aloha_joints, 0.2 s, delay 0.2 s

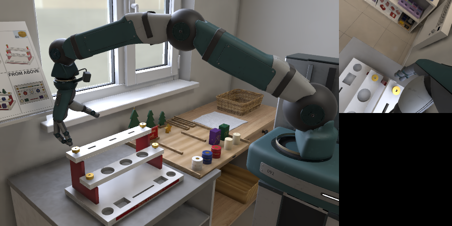R joints 64 56 52 71 -53, 318 -565 1065, -59 10 -80, 79 -15 -60, 96, tips 15 -12 123, 24 104 125, 6 107 125. Torso joints 740. Base. Camera 763 197 1439, -70 -63 -35, -68 73 3
[1.114, 0.985, 0.916, 1.231, -0.927, 1.00, 0.015, -0.012, 0.123, 0.024, 0.104, 0.125, 0.006, 0.107, 0.125, 0.740, 0.000, 0.000, 0.000]

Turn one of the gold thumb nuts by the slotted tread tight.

[1.113, 0.918, 1.042, 1.174, -1.748, 1.00, 0.015, -0.012, 0.124, 0.024, 0.107, 0.124, 0.006, 0.107, 0.125, 0.740, 0.000, 0.000, 0.000]
